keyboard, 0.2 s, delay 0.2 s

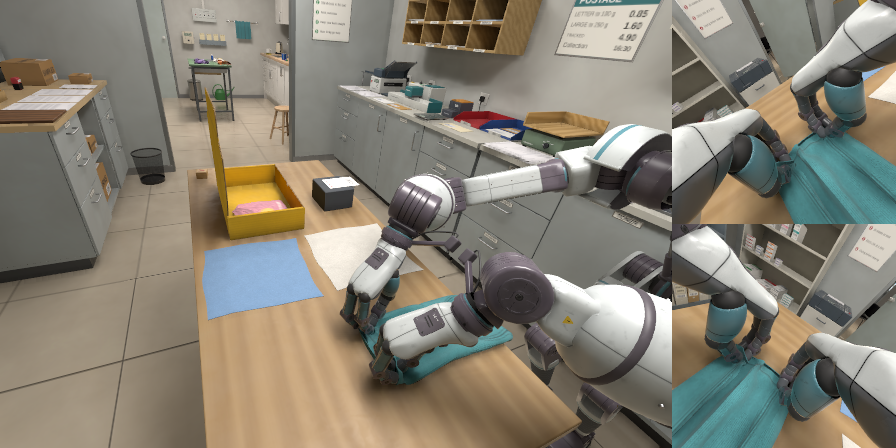R 109 502 451, 7 99 -8, -82 1 -57, 0, tips 22 57 147, 30 70 152, 6 71 151. L 150 502 353, -1 99 10, 98 -1 20, 0, tips 23 -52 149, 29 -71 152, 6 -73 152. Base. Camera 525, 4 52 86, 100 -7 0

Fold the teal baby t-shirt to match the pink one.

R> d2 f1 w1 thumb 0 2 -1 index 0 -3 -1 middle 0 -1 -1 L> d2 f1 w1 thumb 0 -2 -1 index 0 1 0 middle 0 1 0
